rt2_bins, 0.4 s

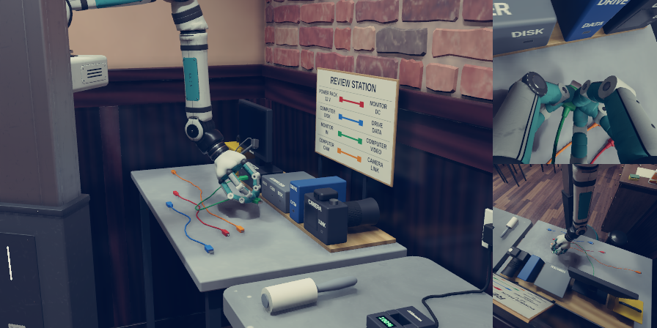R 297 -467 74, -16 -67 -72, -86 46 -24, 10, tips 0 -12 140, 7 -3 137, 7 9 140, -3 16 142, -13 -14 142. Base. Camera -1182 -823 550, 94 24 -24, 25 -97 -1

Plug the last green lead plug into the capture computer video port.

0 182 157 126 121 129 179 255 128 128 128 128 128 128 128 128 128 128 128 128 128 128 128 128 128 128
